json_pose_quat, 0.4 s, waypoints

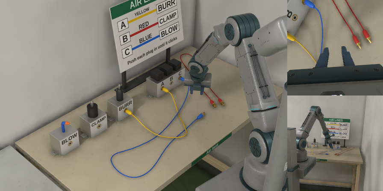R 595 -174 935, 29 -27 -92, -71 -71 -1, 32. Base. Camera -625 1026 2147, 65 -48 -59, -60 -80 0
{"arm": {"position": [0.595, -0.174, 0.935], "rotation": [0.073, 0.905, -0.376, 0.188], "gripper": 0.032}, "base": [0.000, 0.000, 0.000]}

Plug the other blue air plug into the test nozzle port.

{"arm": {"position": [0.535, -0.142, 0.912], "rotation": [0.133, 0.788, -0.573, 0.182]}}
